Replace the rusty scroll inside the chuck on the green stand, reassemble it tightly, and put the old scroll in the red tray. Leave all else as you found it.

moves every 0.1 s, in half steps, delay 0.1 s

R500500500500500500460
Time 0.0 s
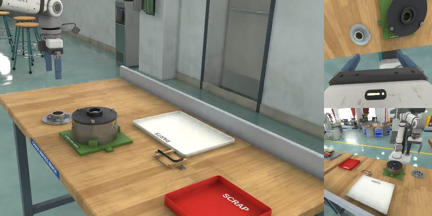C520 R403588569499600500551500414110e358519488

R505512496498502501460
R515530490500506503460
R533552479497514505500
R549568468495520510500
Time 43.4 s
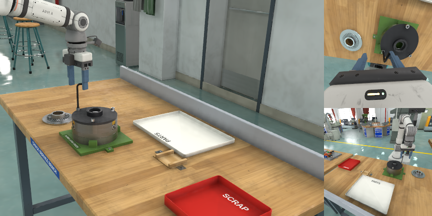C520 R425599571499600500575500434066e369522499

R450498512502526499500
R450498483500526500500
R459498462500524500500
R485498449500524500500
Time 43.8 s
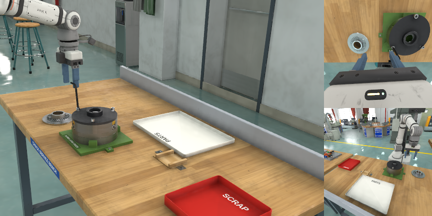C520 R416599575500600500561500421066e365521498

R512498450500526500500
R542500463501526502500
R561500481500526500500
R569500509498526501500
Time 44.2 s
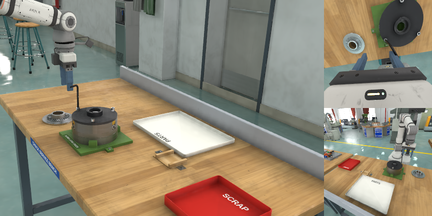C520 R417599565500600501546501411066e363520492

R563500530498526501500
R546500540500522500500
R523500533500516497500
R498498486502508499500
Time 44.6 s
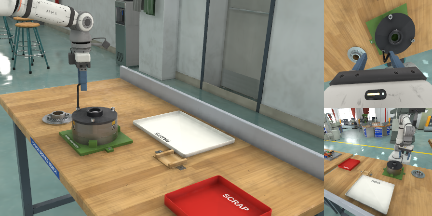C520 R430599570499600500529500404066e371522500

R484498442500504500460
R482496444500500500460
R492500478500500500460
R500502500500500500460
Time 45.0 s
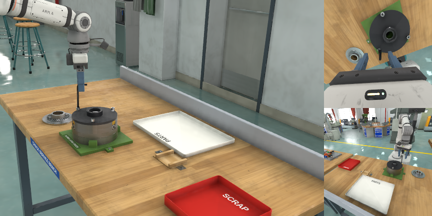C520 R428598563500600500525500403054e368521495

R501500502500500500460
R500498500500500500464
hold
hold
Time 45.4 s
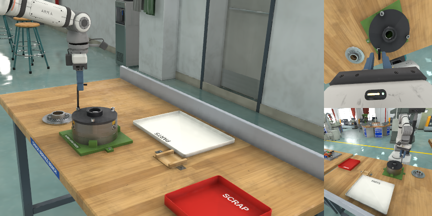C520 R428599563500600500525500403018e368521495

hold
hold
hold
hold
R500500506498460501500
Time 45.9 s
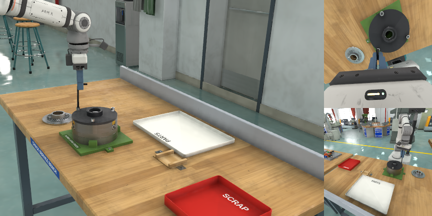C520 R428599563499600500525500403005e368521495

R499500508498428501540
R500500506500444503500
R501500502501478502500
R500500500
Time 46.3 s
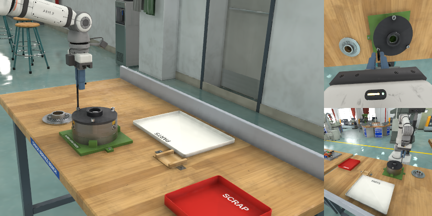C520 R428598564498600499557500418017e368521496

hold
hold
hold
hold
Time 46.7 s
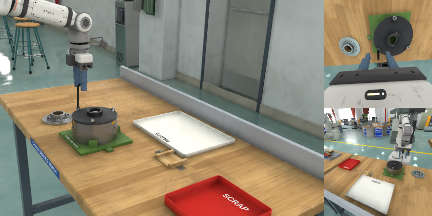C520 R428599564498600499557501418045e368521496

R500496500
R499478498
R497462500500504497487
R492460507507526486500
R488468513510552475500
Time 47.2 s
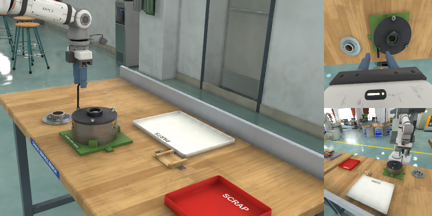C520 R428595564499600500556500417045e368521495

R483482514512572465500
R485494516510582460500
R485500516504586456500
R485500513497586454500
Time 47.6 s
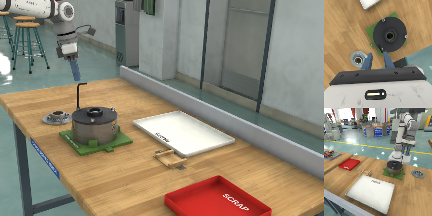C520 R425590567522597502513499401032e360519490

R487510509490590455500
R488524505483592456500
R493542501479590460500
R497554497474582467500
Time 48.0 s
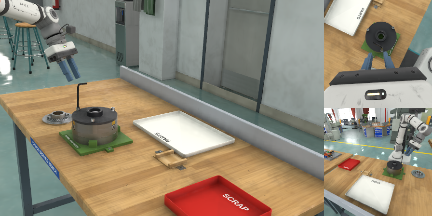C520 R422593569545585473451498413032e361521501

R507546486479560479500
R517528474488532489500
R519508464
R519504464500502500468
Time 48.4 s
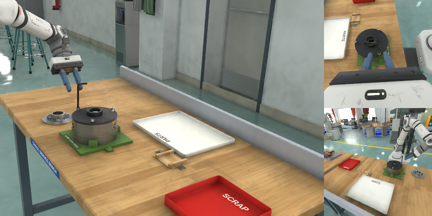C520 R423601566540571442418499442032e368528518

R516502478
hold
hold
R498500501
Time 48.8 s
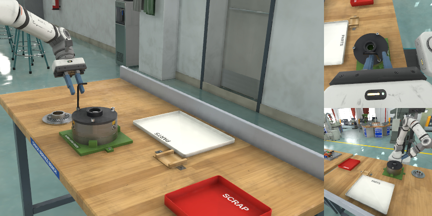C520 R426602561540571442418499443020e368527516

hold
hold
R500500500
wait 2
R500486500
R505474496503500500500
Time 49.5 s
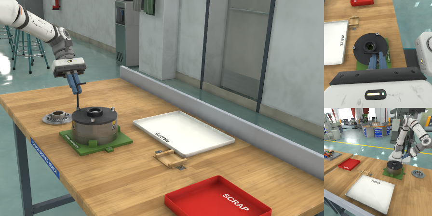C520 R426602561540571442418499443006e368527516

R525474483511500506500
R553484467520500514500
R580494451531500521500
R592502444538500525500
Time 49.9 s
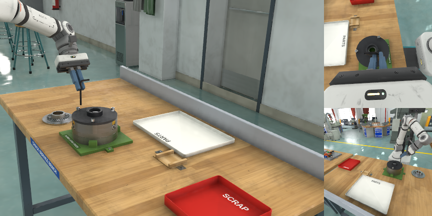C520 R431598558536577447418499443006e369525510

R597506441541500525500
R600506441541500525500
R597506441542500527500
R596510443542498527500
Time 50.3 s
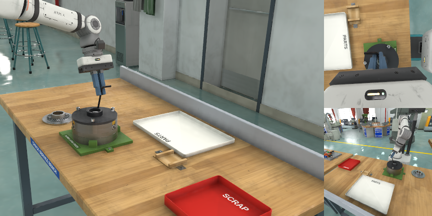C520 R451599547519594472418500443006e375523500

R594524444542498527500
R591540447541500528500
R587554451541500528500
R581564453542500527500
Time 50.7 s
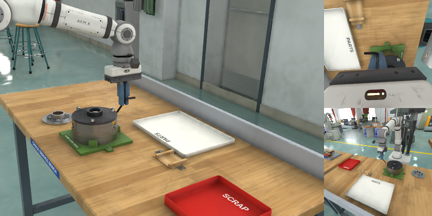C520 R471603535498600502418500443006e390527495

R580566454541500525500
R581566453539500527500
R581564453541500528500
R578564453542500527500
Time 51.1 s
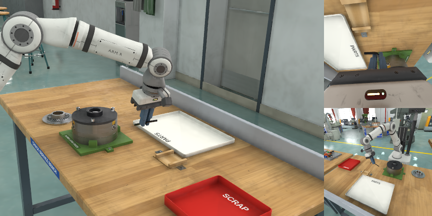C520 R489617526479593530418500443006e413540489

R577562454541500525500
R569560461535500522500
R546560473524500516500
R521554487512500508500
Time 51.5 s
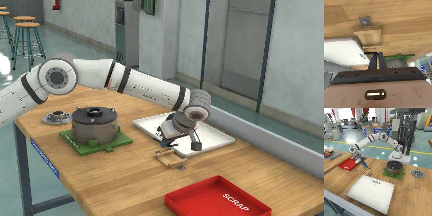C520 R505630516463575555418500443006e436565480

R505538496
R502526499
R500514500
hold
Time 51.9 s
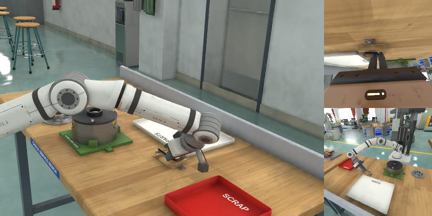C520 R508639514460570559418501443006e441574478

hold
R500502500498500501514
hold
hold
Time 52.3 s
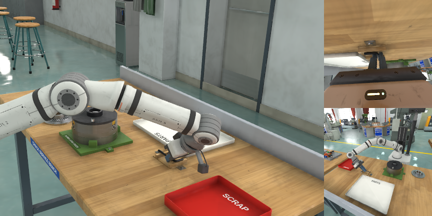C520 R508639514460570559418501443006e441574478

R498500501500500500500
R498498501
hold
R503492495
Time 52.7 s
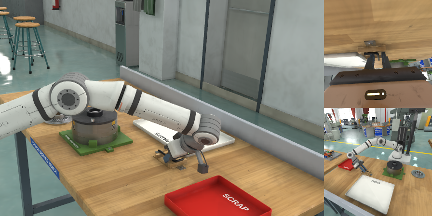C520 R508639515460570559418501443020e441574478

R510476484
R510450481499500498500
R499426487497500497503
R473422505492500494500
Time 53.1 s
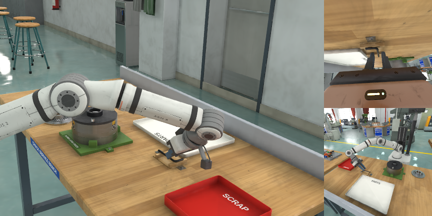C520 R510632512460571558418501443020e442574477

R436444524482500489500
R410464537474500483500
R397472540470500481500
R398476539471500483500
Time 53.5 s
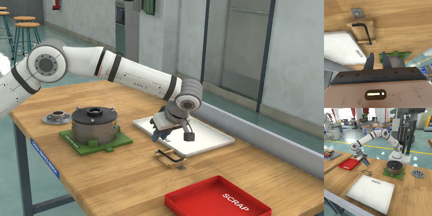C520 R496622517468582548418501443023e428553481

R401478539471500483500
R401476539471500483500
R398474539471500483500
R400474540473500481500
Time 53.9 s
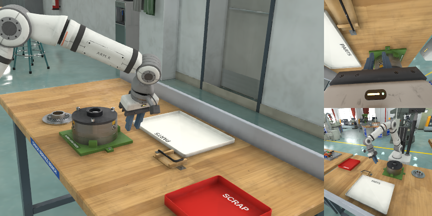C520 R474617525480593530418500443023e404533487

R401476539473498481500
R403480537471500483500
R408488535473500484500
R423494530478500487500
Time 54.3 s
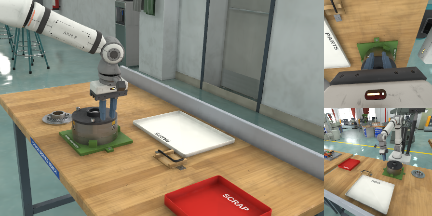C520 R454612533493599510418500443023e381523490

R445500522486500491500
R467504513490500495500
hold
R497500503
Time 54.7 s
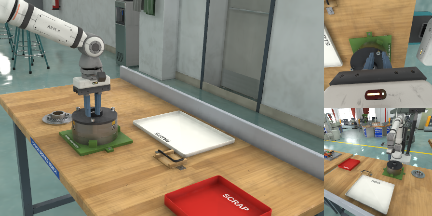C520 R443613537500600500418500443023e370520489

hold
R500500500
R500506500
R500516500
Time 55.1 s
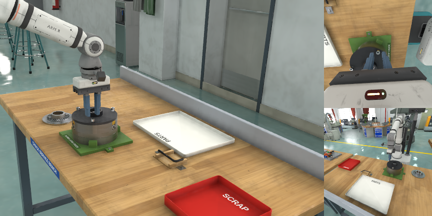C520 R443613537499600500418499443023e370520489

R500524500
R500528500
R500520500
R500510500
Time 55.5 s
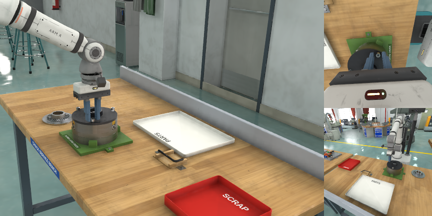C520 R443618537499600500418499443023e372521490

hold
hold
R500498500500500500477
hold
hold
